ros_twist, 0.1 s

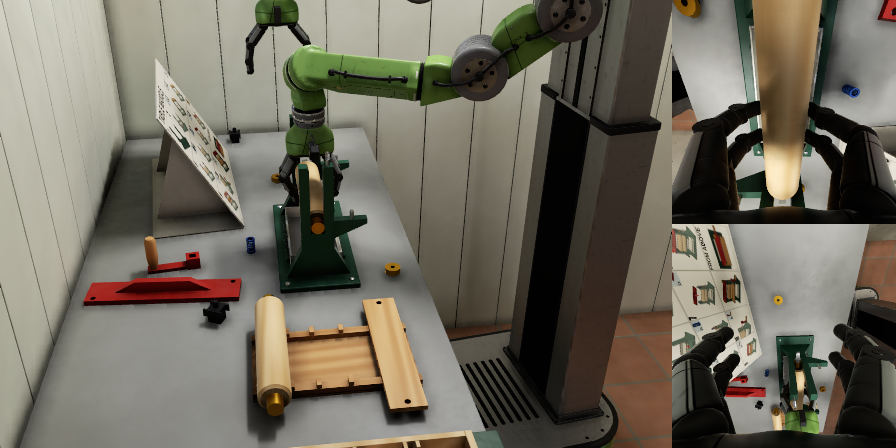R 501 -284 295, 0 0 -100, -99 13 0, 112, tips 18 -64 147, 18 64 147, -18 64 147, -18 -64 147. L 497 5 116, 0 -1 -100, 99 -13 0, 43, tips 18 29 145, 18 -30 146, -18 -29 146, -18 29 146. Base. Camera 747 1269 763, -20 -85 -49, -97 24 -1

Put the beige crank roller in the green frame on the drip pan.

right_twist: {linear: {x: 0.000, y: 0.000, z: 0.000}, angular: {x: 0.00, y: 0.00, z: 0.00}}
right_gripper: {position: 0.112}
right_thumb: {thumb_x: 0.000, thumb_y: 0.000, thumb_z: 0.000}
right_index: {index_x: 0.000, index_y: 0.000, index_z: 0.000}
right_middle: {middle_x: 0.000, middle_y: 0.000, middle_z: 0.000}
right_ring: {ring_x: 0.000, ring_y: 0.000, ring_z: 0.000}
left_twist: {linear: {x: 0.000, y: 0.000, z: 0.000}, angular: {x: 0.00, y: 0.00, z: 0.00}}
left_gripper: {position: 0.045}
left_thumb: {thumb_x: 0.000, thumb_y: 0.000, thumb_z: 0.000}
left_index: {index_x: 0.000, index_y: -0.024, index_z: 0.001}
left_middle: {middle_x: 0.000, middle_y: -0.024, middle_z: 0.001}
left_ring: {ring_x: 0.000, ring_y: 0.027, ring_z: 0.001}
cmd_vel: {linear: {x: 0.000, y: 0.000}, angular: {z: 0.00}}
